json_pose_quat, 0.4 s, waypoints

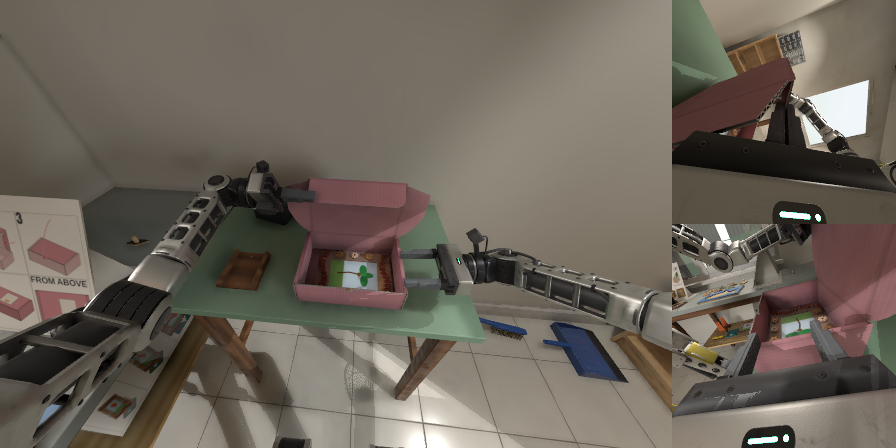R 461 -139 82, 4 99 -14, 100 -4 0, 70. L 542 94 218, -3 -100 -1, -51 1 86, 2. Base. Head 4 41. Camera 123 6 506, 75 5 -66, 7 -100 0
{"right": {"position": [0.461, -0.139, 0.082], "rotation": [0.455, -0.543, -0.524, -0.473], "gripper": 0.070}, "left": {"position": [0.542, 0.094, 0.218], "rotation": [0.681, 0.682, -0.199, 0.179], "gripper": 0.002}, "base": [0.000, 0.000, 0.000], "head": [0.069, 0.719]}

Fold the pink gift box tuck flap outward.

{"right": {"position": [0.460, -0.141, 0.077], "rotation": [0.450, -0.547, -0.528, -0.468]}, "left": {"position": [0.535, 0.095, 0.238], "rotation": [0.707, 0.707, -0.033, 0.007], "gripper": 0.036}}
